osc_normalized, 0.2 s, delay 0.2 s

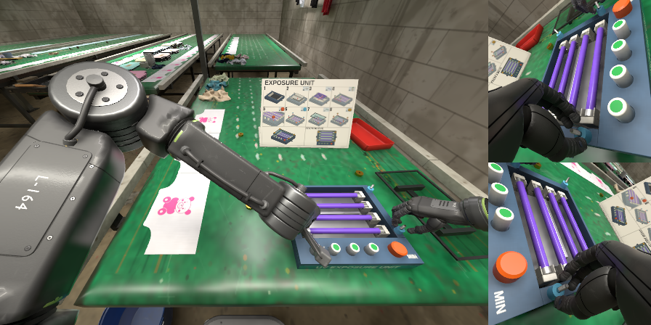R 338 -419 67, 0 0 -100, 76 64 0, 16, tips 12 26 105, 21 57 106, 5 53 105, -9 36 47, -18 35 43. L 337 -147 69, 3 2 -100, -64 76 0, 18, tips 12 -21 105, 19 -51 105, 6 -53 106, -9 -36 47, -18 -35 43. Base. Head 0 42. Camera 136 -3 472, 74 0 -67, 0 -100 0

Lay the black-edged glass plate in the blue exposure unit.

[0.000, 0.003, 0.126, 0.000, 0.000, 0.000, 0.39, 0.000, 0.000, 0.000, 0.000, 0.000, 0.000, 0.000, 0.000, 0.000, 0.001, 0.002, 0.008, 0.006, -0.003, 0.014, -0.001, 0.003, 0.118, -0.005, 0.020, 0.001, 0.37, 0.000, 0.000, 0.000, 0.000, 0.000, 0.000, -0.006, 0.007, 0.002, 0.007, 0.013, 0.009, 0.000, 0.000, 0.000, 0.000, 0.000, 0.000, 0.000, 0.000]
